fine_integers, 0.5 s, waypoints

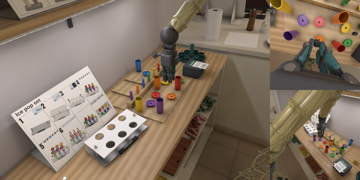R 648 -220 1023, 0 -1 -100, -30 -95 1, 19. Base. Camera 492 711 1616, 29 -76 -58, -95 -30 -8
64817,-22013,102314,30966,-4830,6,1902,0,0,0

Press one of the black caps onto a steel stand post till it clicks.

73852,-5248,101425,30818,-6285,124,1,3,0,-1
